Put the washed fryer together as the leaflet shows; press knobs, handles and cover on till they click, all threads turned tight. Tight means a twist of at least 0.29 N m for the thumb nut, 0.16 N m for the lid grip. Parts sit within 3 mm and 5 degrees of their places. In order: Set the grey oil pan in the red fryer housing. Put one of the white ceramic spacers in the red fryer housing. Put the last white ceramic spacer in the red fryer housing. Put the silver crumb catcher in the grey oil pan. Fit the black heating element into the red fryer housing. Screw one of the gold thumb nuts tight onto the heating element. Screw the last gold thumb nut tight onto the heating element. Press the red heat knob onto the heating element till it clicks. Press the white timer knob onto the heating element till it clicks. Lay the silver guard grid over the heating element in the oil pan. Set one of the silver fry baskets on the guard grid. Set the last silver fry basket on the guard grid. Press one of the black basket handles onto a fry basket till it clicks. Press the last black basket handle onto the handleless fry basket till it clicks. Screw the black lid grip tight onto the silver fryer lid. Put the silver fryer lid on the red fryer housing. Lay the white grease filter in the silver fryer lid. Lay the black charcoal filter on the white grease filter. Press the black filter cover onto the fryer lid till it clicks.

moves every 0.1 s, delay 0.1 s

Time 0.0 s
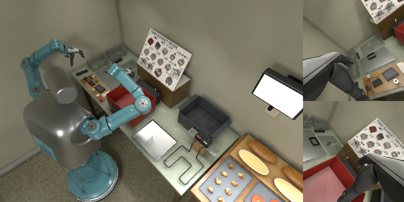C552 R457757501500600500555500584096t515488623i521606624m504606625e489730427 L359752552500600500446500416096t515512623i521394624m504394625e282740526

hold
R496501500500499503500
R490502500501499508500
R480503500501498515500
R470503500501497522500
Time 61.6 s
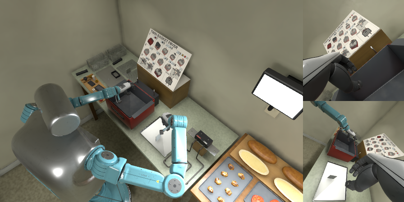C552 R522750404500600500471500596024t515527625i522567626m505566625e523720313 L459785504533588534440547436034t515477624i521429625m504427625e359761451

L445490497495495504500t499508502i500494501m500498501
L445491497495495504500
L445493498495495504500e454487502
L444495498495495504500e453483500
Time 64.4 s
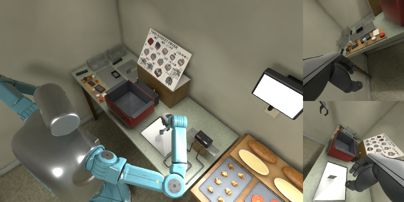C552 R522750404500600500471500596024t515527625i522567626m505566625e523720314 L326802498500600500467500406035t515478625i521428625m504428625e289697442

B528522480
B536528474
B543533470
B548537467
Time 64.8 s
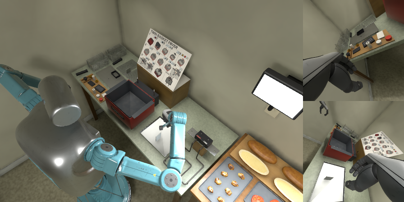C552 R523750411500600501477499597024t515527625i522567626m505566625e519720321 L333802516500600500462500408035t515478625i521428625m504428625e293697462

B550539465
B550539464
R500500500 B549537466
B545534469
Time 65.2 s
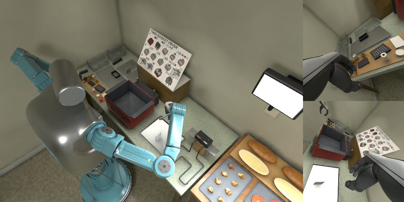C552 R527750425500600500487500599024t515527625i522567626m505566625e513720335 L348803549500600500452500412035t515478625i521428625m504428625e303697499

B539530472
B532524477
B523518483
B513511490
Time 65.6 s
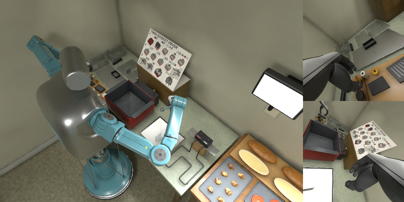C552 R531750436500600500496500600024t515527625i522567626m505566625e510720347 L364803574500600500445500417035t515478625i521428625m504428625e315697529

hold
hold
hold
hold
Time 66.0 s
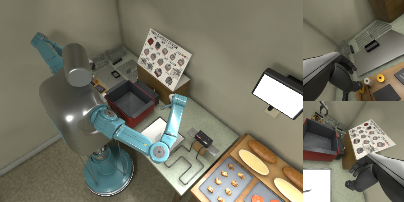C552 R532750437500600500498500600024t515527625i522567626m505566625e509720349 L367802579500600500443500418035t515478625i521428625m504428625e318697534

hold
hold
hold
hold
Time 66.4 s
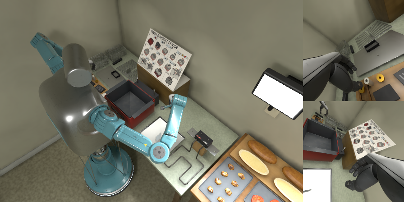C552 R532750437500600500498500600024t515527625i522567626m505566625e509720349 L367802579500600500443500418035t515478625i521428625m504428625e317697534

hold
L502515500
L503528499
L502522499
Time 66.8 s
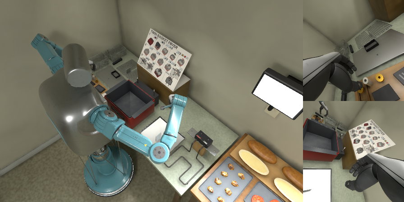C552 R532750437500600500498500600024t515527625i522567626m505566625e509720349 L368806579500600500443500418035t515478625i521428625m504428625e317699535

L501508500
hold
hold
L500504500
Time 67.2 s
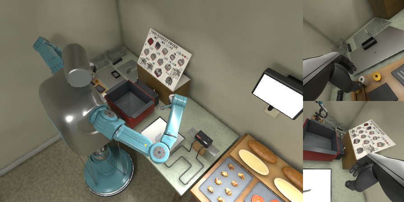C552 R532750437500600500498500600024t515527625i522567626m505566625e509720349 L368810579500600500443500418035t515478625i521428625m504428625e317705535

L500509499500501500500
L500516499
L500521499
L500521500
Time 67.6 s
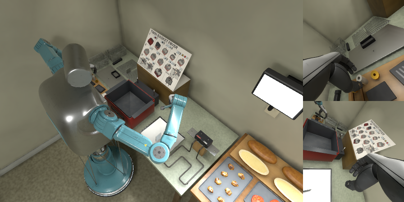C552 R532750437500600500498500600024t515527625i522567626m505566625e509720349 L368815578500600500442500418035t515478625i521428625m504428625e317708535

L500517500
L500510500500500501500
hold
L500500501500500500500
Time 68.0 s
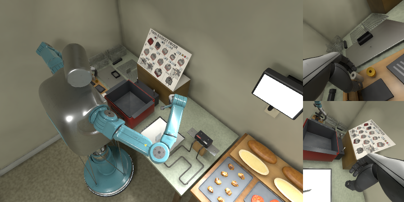C552 R532750437500600500498500600024t515527625i522567626m505566625e509720349 L368821578500600500442500418035t515478625i521428625m504428625e318715535

hold
hold
Lt500495500i500502500m500502500
Lt500493500i500507500m500508500
Lt500493500i500511500m500511500
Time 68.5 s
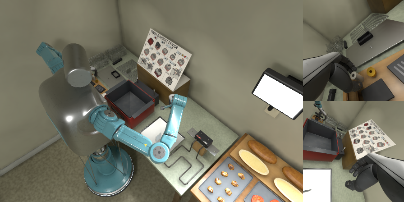C552 R532750437500600500498500600024t515527625i522567626m505566625e509720349 L368821578500600500442500418034t515478625i521428625m504428625e318715535

Lt500494500m500505500
Lt500495500i500505500m500505500
Lt500499500i501500500m500501500
Lt501496498i500502499m500502499
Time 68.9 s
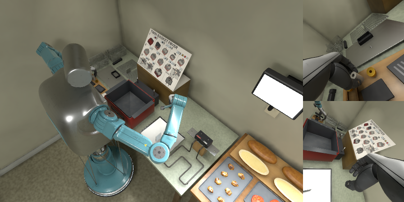C552 R532750437500600500498500600024t515527625i522567626m505566625e509720349 L368821578500600500442500418018t515470625i521438625m504437625e318715535

Li500503499
Lt501495498i499504499m500502499
L500498500t500496499
L500494500t500495499i500504499m500502500
